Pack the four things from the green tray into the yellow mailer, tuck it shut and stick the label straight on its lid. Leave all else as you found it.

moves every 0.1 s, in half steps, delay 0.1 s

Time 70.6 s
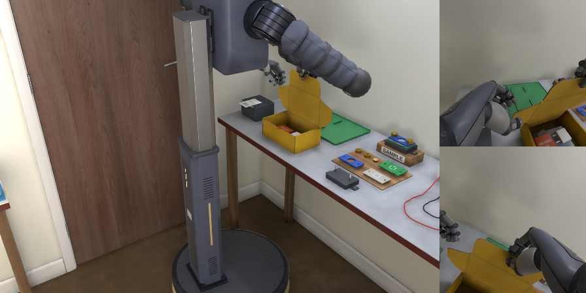C530 R577669679509594534581473552000t515538624i521551626m504551624r487549623l472551609e601641585 L554687715538571441416501446030t515476625i521430626m504430625r488430622l473428609e459607762

R479504487517502474500i499489495
R475508484520502470500r501496498e482522496
R475512484521500468500e482520496
R478514485521500468500e479524496
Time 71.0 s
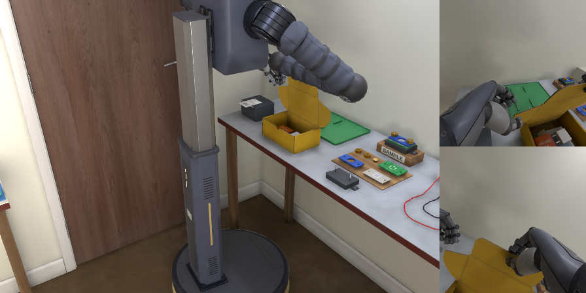C530 R573669677527585546573451547000t516538624i521551626m503551624r488549622l472551609e598645584 L554687715538571441416501446030t515476625i521430626m504430625r488430622l473428609e459607762

R479518487521502468500e477526499
R479522487522502469500e474528499
R481528488522500469500e463536484
R484532488519502469500t501519493i498487495l502497499e459538480
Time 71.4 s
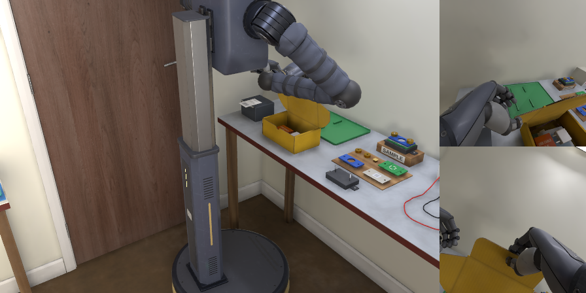C530 R569671674545567558559428537000t516539624i522552626m503551625r488550622l472552610e594649583 L554687715538571441416501446030t515476625i521430626m504430625r488430622l473428609e459607762

R485536490519502469500e453538478
R489538493521502468500e459534484
R492540493521500468500e463530491
R493536495522500469500e461528492
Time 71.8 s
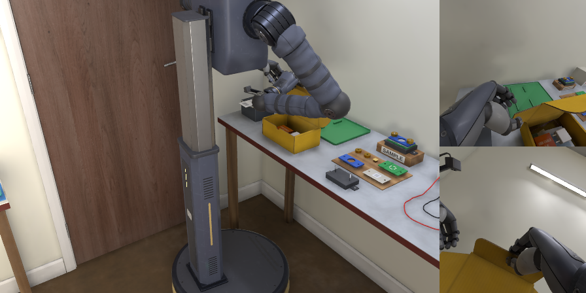C530 R566675672560544567538411525000t516539624i520552626m503552625r488551623l473552610e585657579 L554687715538571441416501446030t515476625i521430626m504430625r488430622l473428609e460607762

R494536494520500470500e459528496
R494536494519502469500e456526500
R498536497521502468500e456526507
R499534498521500472500t501515495i500491497m501497499r501495498l500499500e457524509
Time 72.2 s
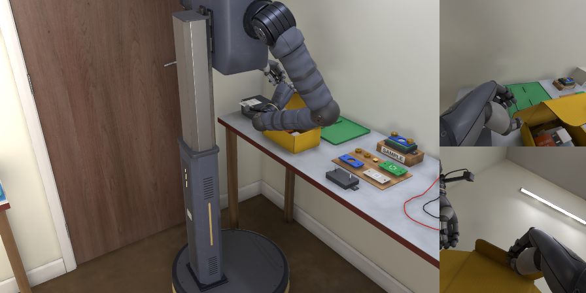C530 R564681671567518572515402511000t515539624i520551626m503552625r488551623l473551609e577663578 L554687715538571441416501446030t515476625i521430626m504430625r488430622l473428609e459607762

R503530498512500484500t500505499i500497499m500499500r500498499e467518507
R504526500t500499500i500501500m500501500r500501500l500501500
R505524501t500499499i499503500m500502499r500502500l500502500
R504522500t500502500i500499500m500499500r500499500l501500500
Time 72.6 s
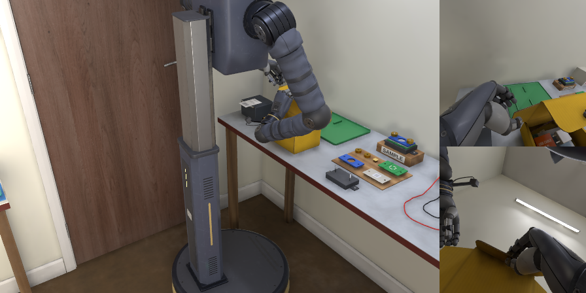C530 R564686671568505573504400503001t515537625i520552626m503553625r487553623l473551610e570666579 L554687715538571441416501446030t515476625i521430626m504430625r488430622l473428609e459607762

R506522499t500500499i500500499m500500499r500499499l500501500
R504522500t500496500i500504500m500503500r500503499l500504500
R505522501500502500500t500489499i500514499m500509498r500512498l500511500
R507522501t500496500i500507498m500506500r501506498l500507500
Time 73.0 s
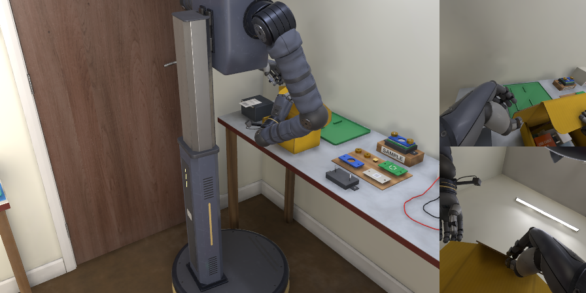C530 R564690671568505573504400503006t515534624i520554627m503556625r487557623l473555610e568667580 L554687715538571441416501446030t515476625i521430626m504430625r488430622l473428609e459607762

R505520501t500492500i501516495m501511499r501509498l500509500
R505520501t500499500i501512496m501507500r501507498l500507500
R506520503t500497500i501511499m501508499r501508498l500507500
R506516503i500500502m501504500l500506499e488504502
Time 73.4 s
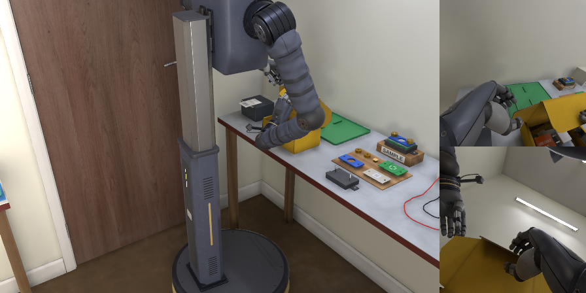C530 R564694671569505572504400503029t515527624i521572623m504570625r488570621l473566610e566668582 L554687715538571441416501446030t515476625i521430626m504430625r488430622l473428609e459607762

R505510501i500495503e490504499
Rm500498500
Ri500495500m500496500r499499500
Rm499495500r499496501l499499500
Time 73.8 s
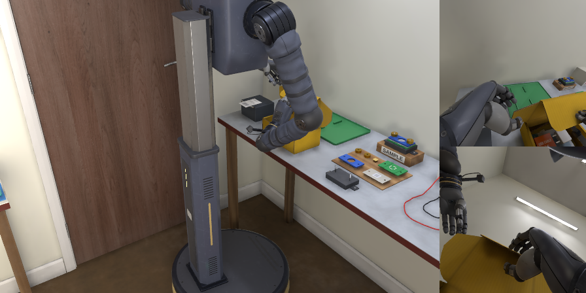C530 R565695671569505572504400503031t515526624i521571626m505573625r489573620l473571609e564669582 L554687715538571441416501446030t515476625i521430626m504430625r488430622l473428609e460607762

Ri500495499m499495500r499495502
Rm499494500
Ri500496500m500494500r500496501
R503502501m500494499
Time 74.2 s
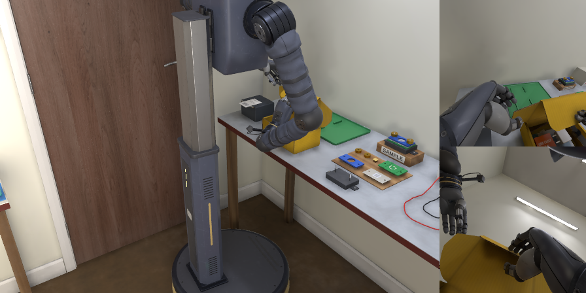C530 R565695671569505572504400503027t515526624i521567625m504570626r487570622l472570609e564669582 L554687715538571441416501446030t515476625i521430626m504430625r488430622l473428609e459607762

hold
R497498499m500495499
R485486490i500501500m500495499r500498499
R473474481499500503500t500498500i500504500m500498499r500501499l500502500
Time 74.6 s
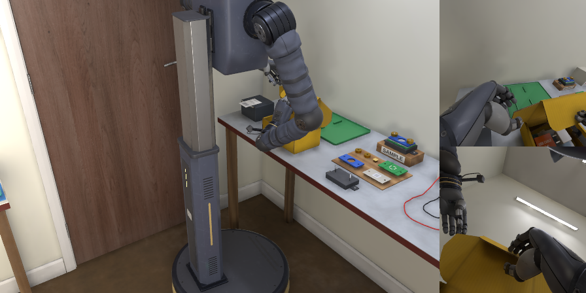C530 R564695671569505572504400503025t515526624i521565625m504568626r488568622l472570609e564669582 L554687715538571441416501446030t515476625i521430626m504430625r488430622l473428609e459607762

R468468468499498505500
R478468453496496516500m500500499r500502500
R507480432487490537500
R534490418481484552500m500500499
